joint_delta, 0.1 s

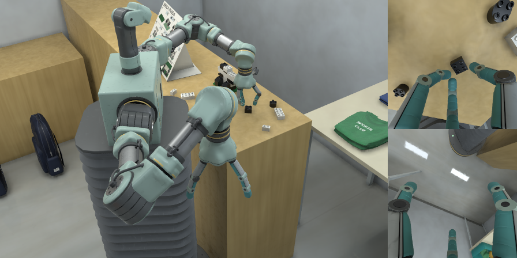R joints 170 81 -131 117 -136 164 117, 277 -441 1291, 0 0 -100, 89 46 0, 142, tips 0 -82 147, 71 41 147, -71 41 147. L joints 89 65 -102 109 -123 93 5, 439 369 1000, 0 0 -100, 98 -20 0, 29, tips 0 46 146, 10 -6 147, -10 -5 146. Torso joints 482. Base. Camera 240 -1233 2048, -2 80 -59, 100 -2 -5

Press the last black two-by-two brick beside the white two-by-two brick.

R499500501500501499501500 L483497499494496482506501t500500500i500500500m500500500 B500500500
